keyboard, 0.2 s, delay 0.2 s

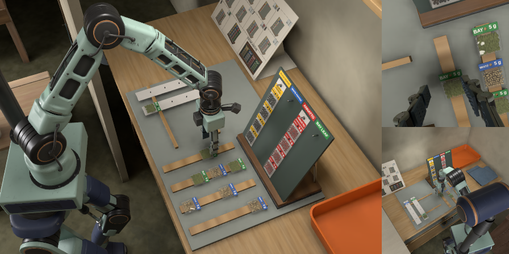R 26 1232 856, -1 100 1, 37 1 -93, 57. Base. Camera 1303, -2 80 60, 100 3 0

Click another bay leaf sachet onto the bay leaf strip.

-
